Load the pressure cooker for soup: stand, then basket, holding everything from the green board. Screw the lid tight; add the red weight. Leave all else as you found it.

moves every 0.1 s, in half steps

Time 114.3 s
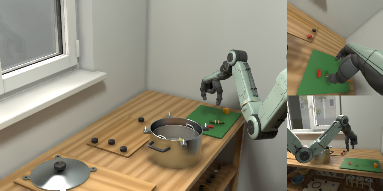C522 R589687695506600502435502576041t520515649i520597650m508552589r487548579e623675603

R572544593500498504500
R571542590500498504500
R566538587500498504500
R559534579501498503500
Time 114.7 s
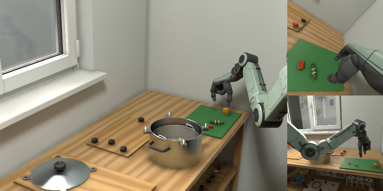C522 R605696715502600500434501575041t520515649i520597650m508552589r487548579e631668614

R555532573501498503500
R550530566
R544528560502500501500
R536524549
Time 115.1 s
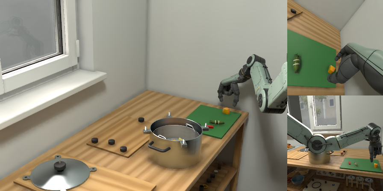C522 R616703729500600500433500574041t520515649i520597650m508552589r487548579e637657625

R521516533
R511508519501500498500
hold
hold
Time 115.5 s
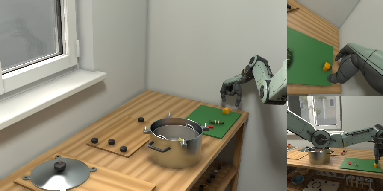C522 R620705734500600499433500574041t520515649i520597650m508552589r487548579e638651630

hold
hold
hold
R485524499500494500500t500501500i500498500
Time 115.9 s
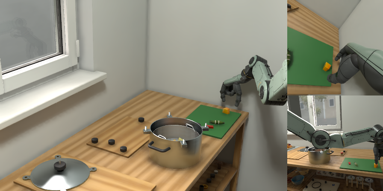C522 R619705734500600500433500574041t520515649i520597650m508552589r487548579e638652630

R473546500500488500500t500504500i500495500
R479550501500488500500
R491542500502490501500t500505500i500495500
R498528499t500504500i500495500
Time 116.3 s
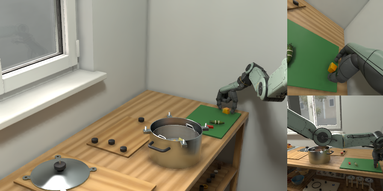C522 R616716734500600500427500568034t520519649i520591650m508552589r487548579e637648632

R500512500t500504500i500494500
R500502500500500500500t500504500i500494500
Rt500505500i500494500
R500500500t500505500i500494500
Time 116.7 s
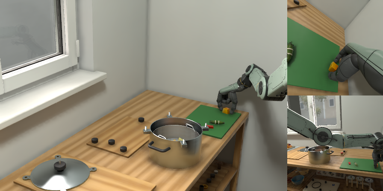C522 R616717734500600500426500568025t520524649i520584650m508552589r487548579e637648632

Rt500505500i500494500
Rt500506500i501494500
Rt500506500i501494500
Rt500506500i501494500
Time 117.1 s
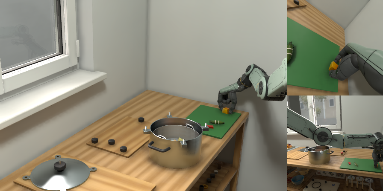C522 R616717734500600500426500568016t520531649i521578651m508552589r487548579e637648632

Rt500503500i500497500
Rt500505499i500495499
Rt501509497i501492497m500500497r500501497
Rt501511497i502489497m500500496r500500496
hold
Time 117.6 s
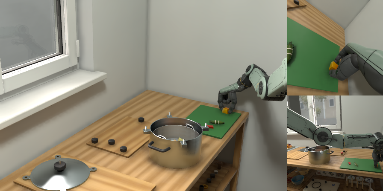C522 R616717734500600500426500568013t520532649i521576650m508553587r487549577e637648632

Rt501511497i501489497m500500496r500500497
Rm500500496r500500497
R498496499m500500496r500500497
R493482492t501511498m500500496r500501497
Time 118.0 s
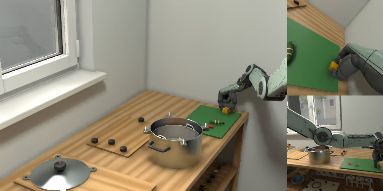C522 R616716734500600500426500568013t519533648i521576650m508553582r487548573e637648632

R488468480m500500496r500501497
R480466465
R473470452m500500497r500501497
R466474447
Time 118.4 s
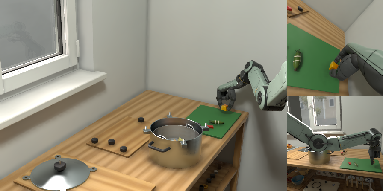C522 R611709727500600501427500568013t519533649i521576650m508553578r487550570e635658624

R461474440m500501498r500501498
R457472431
R452470422497498501500
R447470415497496501500
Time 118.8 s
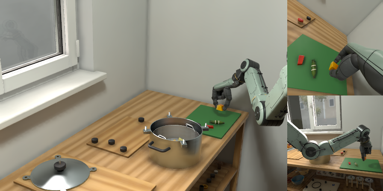C522 R602703713500600501426500568013t519533649i521576650m508554576r487551568e631669613

R441470408
R438468401
R435466398498498499500
R434468395
